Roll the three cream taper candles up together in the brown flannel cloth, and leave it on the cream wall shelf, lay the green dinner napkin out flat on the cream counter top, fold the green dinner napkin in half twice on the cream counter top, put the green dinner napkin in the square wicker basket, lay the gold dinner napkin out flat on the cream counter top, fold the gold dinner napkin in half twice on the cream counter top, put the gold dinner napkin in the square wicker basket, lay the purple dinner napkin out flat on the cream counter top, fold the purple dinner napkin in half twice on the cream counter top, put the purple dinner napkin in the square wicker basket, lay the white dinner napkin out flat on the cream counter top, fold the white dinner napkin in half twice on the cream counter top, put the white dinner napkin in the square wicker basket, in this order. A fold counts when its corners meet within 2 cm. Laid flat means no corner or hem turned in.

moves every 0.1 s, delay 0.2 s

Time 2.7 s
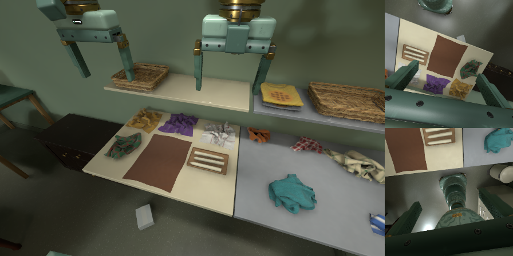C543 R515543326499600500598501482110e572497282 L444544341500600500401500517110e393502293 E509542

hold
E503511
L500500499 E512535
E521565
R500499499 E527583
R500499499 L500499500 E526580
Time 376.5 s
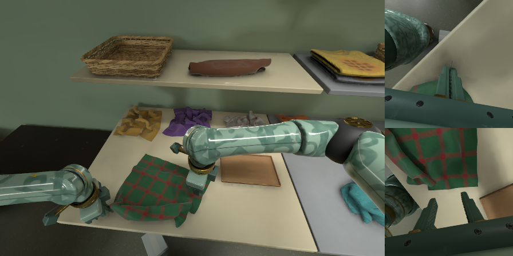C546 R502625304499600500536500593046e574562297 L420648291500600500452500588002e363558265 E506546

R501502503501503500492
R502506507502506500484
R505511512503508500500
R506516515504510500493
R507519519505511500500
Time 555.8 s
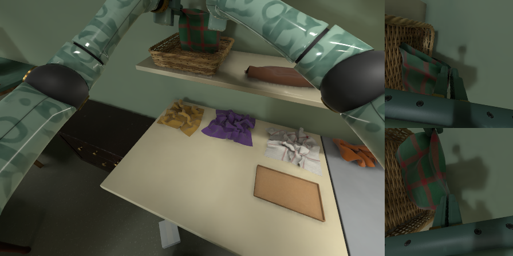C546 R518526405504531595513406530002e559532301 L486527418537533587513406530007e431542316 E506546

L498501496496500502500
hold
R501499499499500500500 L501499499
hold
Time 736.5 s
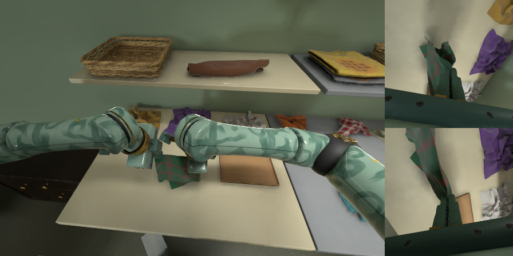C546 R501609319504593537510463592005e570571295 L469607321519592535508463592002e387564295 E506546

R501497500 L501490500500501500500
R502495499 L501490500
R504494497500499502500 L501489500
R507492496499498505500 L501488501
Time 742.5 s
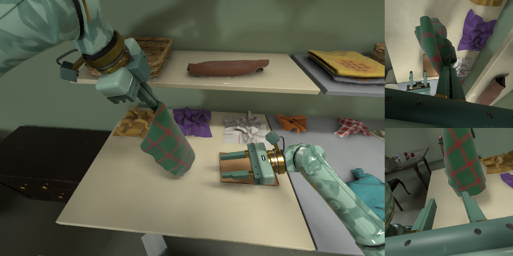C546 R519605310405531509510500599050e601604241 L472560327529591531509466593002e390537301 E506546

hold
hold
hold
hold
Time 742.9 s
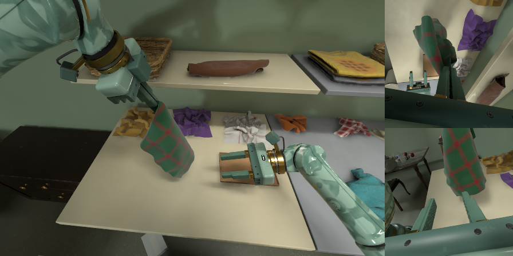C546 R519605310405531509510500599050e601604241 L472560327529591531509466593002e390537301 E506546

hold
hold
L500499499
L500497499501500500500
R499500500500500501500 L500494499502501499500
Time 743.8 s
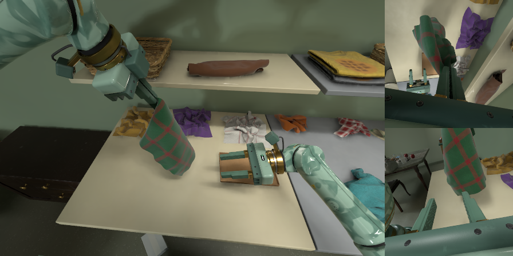C546 R518606310405529509510500600050e601604241 L472557327531589533510462592002e390536301 E506546

R496502502501500502500 L502475496505500498500
R496502502501500502500 L502474496505501498500
R496502502500500502500 L502474496505501498500
R496502502500500502500 L502474496505501498500
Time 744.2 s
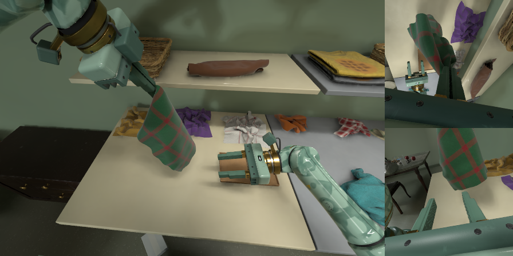C546 R517607311404526509510500600050e599605241 L473547326534586539509456589002e389531300 E506546

R496502502500500502500 L502475497505501498500
R496502502500500502500 L502477497505501498500
R497502502500500502500 L502479497505501498500
R497501501 L502483497504501498500
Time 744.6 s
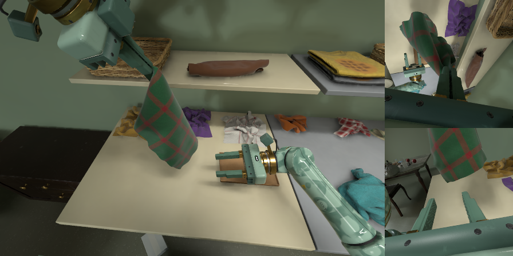C546 R515608312403523509510500600050e596607241 L474536324537581545508449585002e390525299 E506546

R498500500500500501500 L501487498504501499500
R499500500 L501492499503500499500
R500500500501500501500 L501496499
R500500500
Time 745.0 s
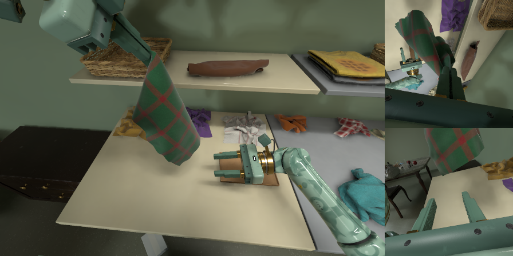C546 R514608313403521509510501600050e595608242 L475529323539578550508443582002e390522298 E506546

hold
hold
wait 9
R498499500499497503500
R496498500499494505497
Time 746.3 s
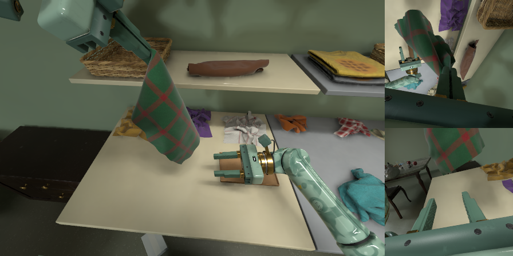C546 R514608313403521509510500600050e594608241 L475529323539577550508443582002e390521298 E506546

R494498502499491507500
R492498503499489508496
R490497504498488510500
R489497505498487510500
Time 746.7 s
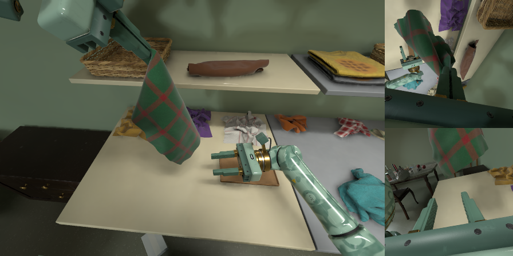C546 R512608314401513499499502600044e592608245 L475529323539577550508443582002e390521298 E506546

R488497506499487510500
R487496505499488510497
R486497504498488509500
R486497504499489508500e471496524
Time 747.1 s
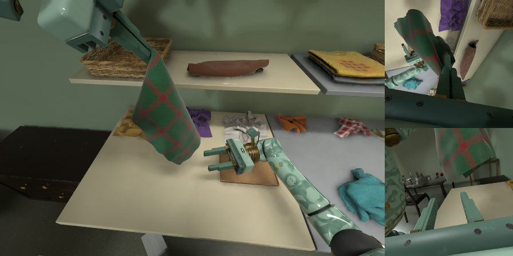C546 R507607316402497480480502598041e584607257 L475529323539577550508443582002e390521298 E506546

R487498503499490507500e469497519
R487498502499492506500e472498515
R485498500e477501507
R484498497500499501500e481504499
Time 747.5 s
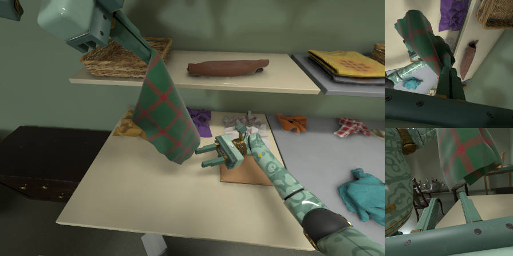C546 R502606318408485465464501593041e572606267 L475529323539577550508443582002e391521298 E506546

R483497494e485505495
R482496492
R482496492
R482495491
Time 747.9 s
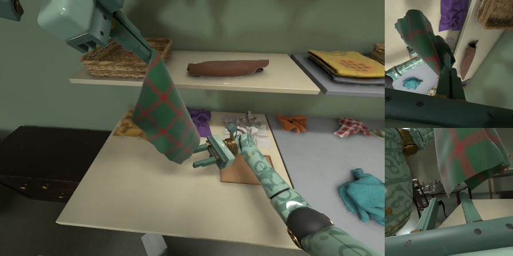C546 R494605316409483463462500592041e564607268 L475529323539577550508443582002e390521298 E506546

R484496491
R486496491
R490497493
R493498495
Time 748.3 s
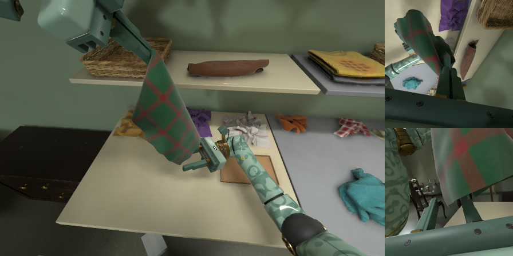C546 R487603313409483463462500593041e560609265 L475529323539577550508443582002e390521298 E506546

hold
hold
hold
R499499500500500500491
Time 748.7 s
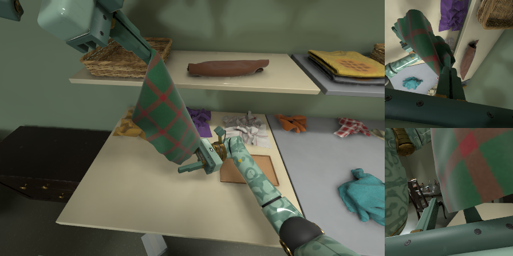C546 R484603311409483463462500593041e559610264 L475529323539577550508443582002e390521298 E506546

R499499499500500500484
R499499499
R499500499
R499499499500500500494
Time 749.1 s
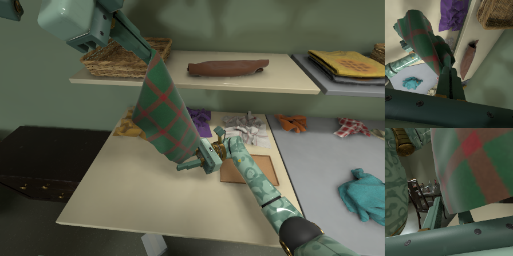C546 R484603311409483463462500593025e558610264 L475529323539577550508443582002e390521298 E506546

hold
hold
R500500500500500500494
hold
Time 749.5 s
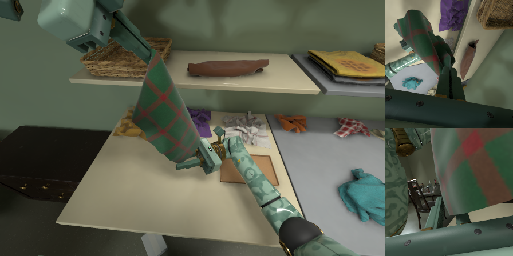C546 R484602311409483463462500593019e558610263 L475529323539577550508443582002e390521298 E506546

hold
R500499499500500500495
hold
hold
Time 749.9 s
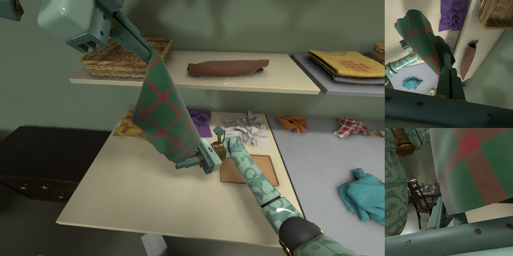C546 R484602311409483463462500593007e558610264 L475529323539577550508443582002e390521298 E506546

hold
R500500500500500500495
hold
hold
hold
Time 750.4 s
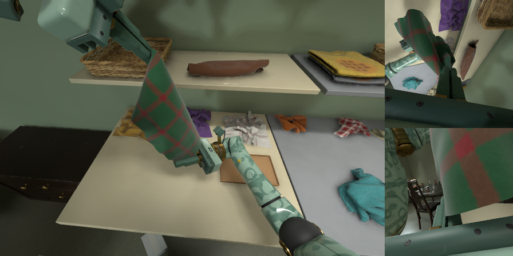C546 R484602311409483463462500593002e558610263 L475529323539577550508443582002e390521298 E506546

hold
hold
R502498499501501499500 L497501500499501499500
R505496499501503498500 L494502500498502498500
R509493500501504497500 L490504499497502497500
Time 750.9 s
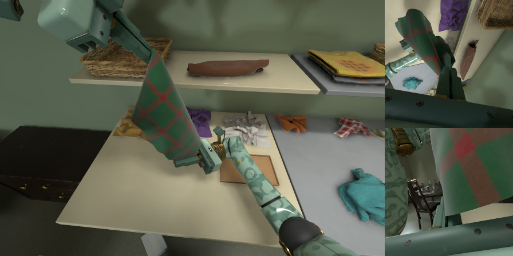C546 R484602311409483463462500593002e558610264 L475529323540577550508443582002e390521298 E506546

R512491500501504496500 L488507499496502496500e487517494
R514488500502505495500 L485509500495503496500e486520493
R515486500502505495500 L483511501495503496500
R515484499502505496500 L483511500495503496500
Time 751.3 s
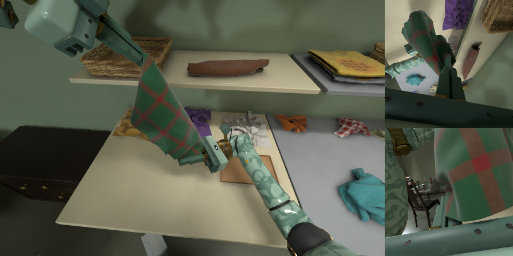C546 R488599311406489468468501595002e562611261 L470531323545578544508447585002e386526296 E506546

R514484499502505495500 L484512499495503496500
R514482500502505494500 L485512500495502496500
R514480501503505493500 L485515500495502495500
R514477501504506492500 L484517500495502495500
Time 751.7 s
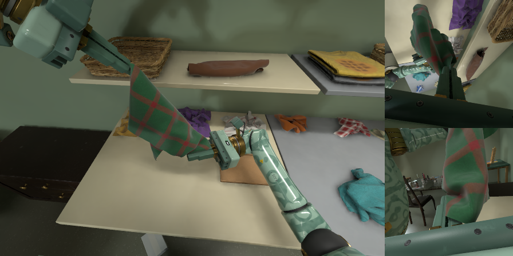C546 R494592311403498476476500597002e570611258 L463537324552578536509453588002e379535291 E506546

R514474501504506492500 L483519500495503495500
R515471501504506492500 L484521500495503495500
R515469501505506491500 L485522500495502494500
R513468502505506491500 L486522499495502494500
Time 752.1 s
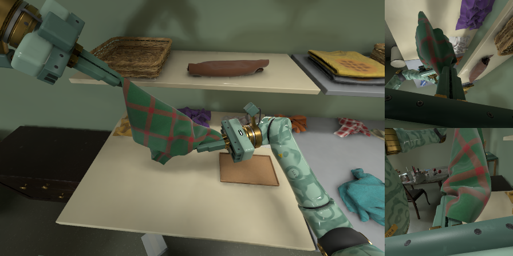C546 R500582312402511484484497599002e579608260 L456545324559576528509460591002e371542283 E506546

R511469502504506491500e516481516 L488522499495503495500
R508471502504506492500 L491521499495503495500
R506472503504506492500 L495520499495502495500
R502473503504505492500 L499518499495502495500
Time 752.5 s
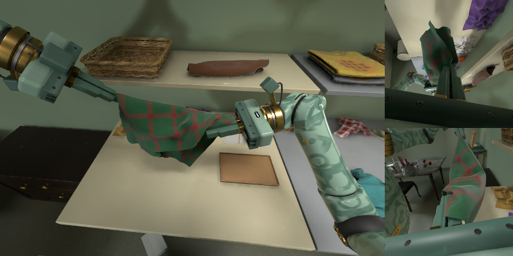C546 R506568312403525495493493599002e588600266 L451554324566573520509466594002e365547273 E506546

R499474503504504492500 L502518499495502494500
R496474503503504493500 L503518499495501494500
R494472503503504493500 L504518498495501494500
R492472503503504492500e497467525 L505517498496501495500
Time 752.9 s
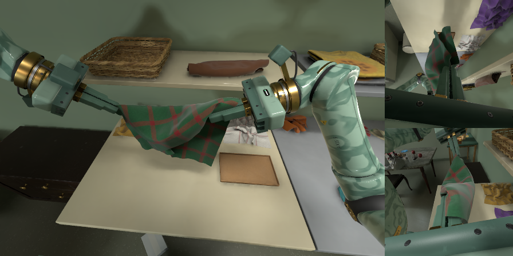C546 R506557314407537503499488599002e592589274 L450563323572568513509472596002e363549268 E506546

R490473503503504492500 L506517498496501495500
R489473504503504492500 L507517498495501494500
R488473504503504492500 L507517498495501494500
R488474504503504493500 L507516498496501494500
